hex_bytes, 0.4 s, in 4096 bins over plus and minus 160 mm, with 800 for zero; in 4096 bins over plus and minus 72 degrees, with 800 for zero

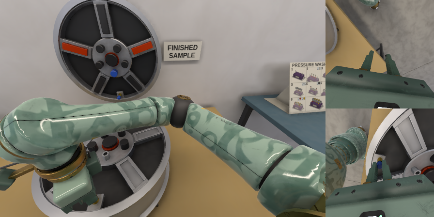R -171 333 130, 1 100 0, -58 1 82, 14. L -503 259 -78, 0 100 0, -67 0 -74, 35. Base. Head -32 34. Camera 528, 0 56 83, 100 0 0

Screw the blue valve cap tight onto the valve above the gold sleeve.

8017F67F77FA7FDB9FFFF800800800800800800AEE800800800800800
